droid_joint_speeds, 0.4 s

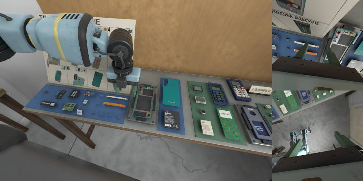R joints 63 131 -5 124 136 -93 22, 287 -408 286, 0 0 -100, 0 -100 0, 110. L joints 135 35 -105 108 -84 80 -103, 493 146 46, 1 1 -100, 11 -99 0, 60. Torso joints 323. Base. Head 16 50. Camera 215 21 416, 62 18 -77, 27 -96 0

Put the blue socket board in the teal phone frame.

[0.00, 0.00, 0.00, -0.01, 0.00, 0.00, 0.00, 0.00, 0.08, 0.77, -0.09, 0.24, -0.08, 0.08, -0.52, 0.45, -0.002, 0.000, 0.000, 0.000, 0.00, 0.00]
